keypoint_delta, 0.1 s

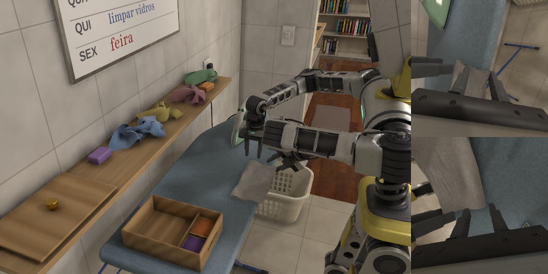R 172 724 1118, 0 100 0, -92 -1 39, 38. L 253 757 1090, -55 70 46, 66 70 -28, 39. Base. Camera 1653, -1 50 87, 100 2 0

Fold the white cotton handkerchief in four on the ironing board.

L505502498496496502502503499
